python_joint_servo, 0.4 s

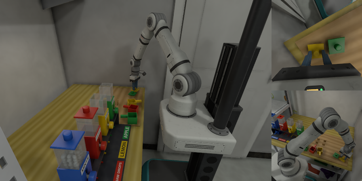R joints 55 40 108 0 33 -32, 355 -421 39, -1 1 -100, 39 92 0, 34. Torso joints 504. Base. Camera 275 688 549, 6 -90 -43, -100 -8 2
arm.servo_j([0.960, 0.702, 1.877, -0.002, 0.573, -0.561])
arm.gripper.move(0.034)
torso.move(0.504)
base.move(0.000, 0.000, 0.000)

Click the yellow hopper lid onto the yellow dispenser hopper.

arm.servo_j([0.959, 0.717, 1.878, -0.003, 0.557, -0.561])
arm.gripper.move(0.018)
